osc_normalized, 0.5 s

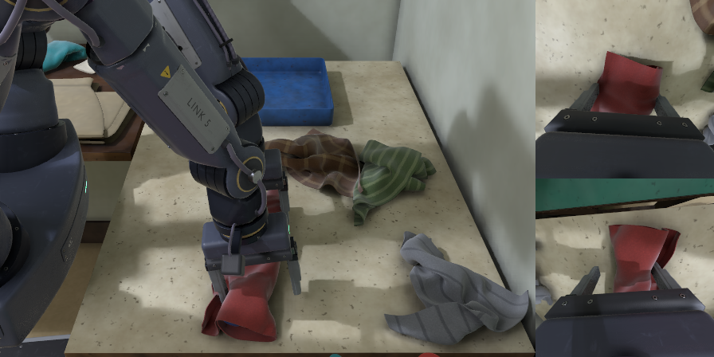R 448 -175 25, 17 2 -99, -98 9 -16, 92. L 455 -17 20, 11 -1 -99, 99 -10 11, 92. Base. Camera 398 -712 611, 9 80 -59, 99 -11 0

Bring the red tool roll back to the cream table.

[-0.002, 0.000, -0.002, 0.002, -0.004, 0.000, -1.00, 0.002, -0.002, -0.006, -0.003, -0.005, 0.003, -1.00, 0.000, 0.000, 0.000]
